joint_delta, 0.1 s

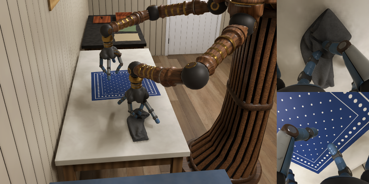R joints 31 78 -93 78 83 -87 49, 765 -153 918, -9 0 -100, 100 -4 -9, 40, tips 0 -29 179, 146 0 157, 0 30 179, -146 0 157. L joints 55 77 -110 110 73 -75 106, 593 241 830, -3 -4 -100, -68 -73 5, 5, tips 0 11 179, 146 0 157, 0 -14 179, -146 0 157. Torso joints 365. Base. Camera 588 1584 1689, 0 -88 -47, -100 0 0

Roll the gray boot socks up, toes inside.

R500500500500500500500501i500500500m500500500r500500500 L501500500504499499503495t500494499i500500500m500506499r500500500 B500500500
